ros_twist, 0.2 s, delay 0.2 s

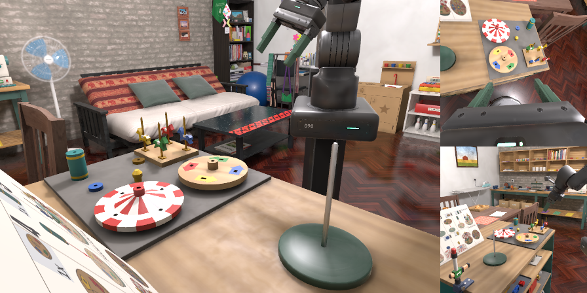R 367 -161 295, 24 -52 -82, -59 -75 30, 89. Base. Camera 1096 -72 325, -89 -29 -34, -30 95 -3

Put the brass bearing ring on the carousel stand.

twist: {linear: {x: 0.082, y: -0.129, z: -0.019}, angular: {x: 0.34, y: -0.42, z: -1.31}}
gripper: {position: 0.052}
cmd_vel: {linear: {x: 0.000, y: 0.000}, angular: {z: 0.00}}
